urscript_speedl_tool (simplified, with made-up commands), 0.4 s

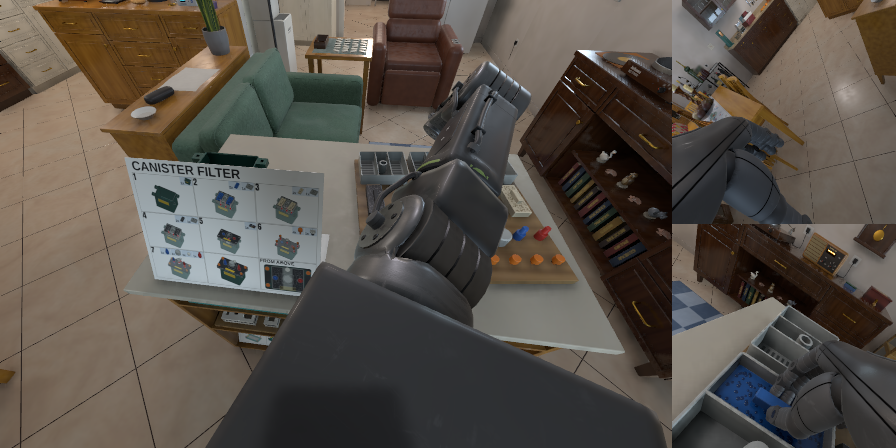R 384 521 676, 2 98 22, 100 -3 2, 7, tips 13 30 104, 19 50 105, 5 49 105, -9 36 47, -18 35 43. L -522 159 -83, 0 100 0, 89 0 -45, 81, tips 13 10 103, 18 -89 104, 3 -90 105, -11 -90 102, -24 -88 86. Base. Head -63 52. Camera 1403, 0 78 62, 100 0 0

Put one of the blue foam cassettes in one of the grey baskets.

right: speedl(in_tool([0.005, 0.006, -0.056, 0.00, 0.00, 0.00]), a=5)
right: rq_move(220)
right: set_thumb([-0.002, -0.037, 0.013])
right: set_index([0.002, 0.024, 0.007])
right: set_middle([0.001, 0.021, 0.008])
right: set_ring([0.000, 0.000, 0.000])
right: set_little([0.000, 0.000, 0.000])
left: speedl(in_tool([0.000, 0.000, 0.000, 0.00, 0.00, 0.00]), a=5)
left: rq_move(0)
left: set_thumb([0.000, 0.000, 0.000])
left: set_index([0.000, 0.000, 0.000])
left: set_middle([0.000, 0.000, 0.000])
left: set_ring([0.000, 0.000, 0.000])
left: set_little([0.000, 0.000, 0.000])
set_base([0.000, 0.000, 0.000])
set_head([0.00, 0.00])
